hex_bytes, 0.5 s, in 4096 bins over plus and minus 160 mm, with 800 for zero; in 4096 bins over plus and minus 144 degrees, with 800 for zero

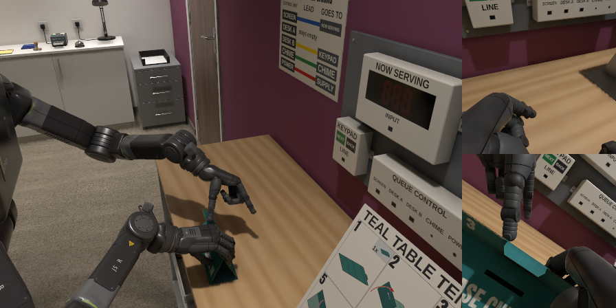R -51 646 700, 37 91 17, 89 -41 23, 33, tips 15 22 124, 21 70 125, 5 70 125, -12 70 122, -28 69 109. L -15 586 791, 15 82 -56, -97 1 -24, 69, tips 15 11 123, 15 -104 124, 6 -43 74, -10 -40 67, -21 -39 60. Base. Camera 695, -1 46 89, 100 3 0

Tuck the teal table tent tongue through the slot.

8067FD7FB800800800CF37E97FC7FA80080080080080080080080080080D7EE8027A28B989184D7FF8354027FD8157FC800800800800800800800800800800800800800800800
